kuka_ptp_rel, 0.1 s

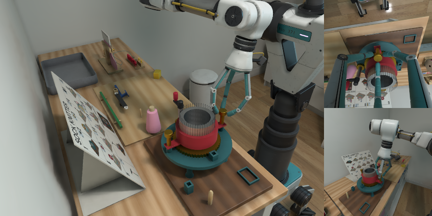R joints 115 25 -90 126 -85 90 -127, 375 -2 166, 23 -2 -97, 66 74 14, 31, tips 0 -22 199, 19 11 199, -19 11 200. Torso joints 255. Base. Camera 863 452 648, -41 -70 -58, -85 53 -5

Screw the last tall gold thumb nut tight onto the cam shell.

PTP_REL {A1 0.06, A2 0.01, A3 0.08, A4 -0.06, A5 0.15, A6 0.10, A7 -10.12}
GRIP(31.5)
SET_torso({t1 -0.8})
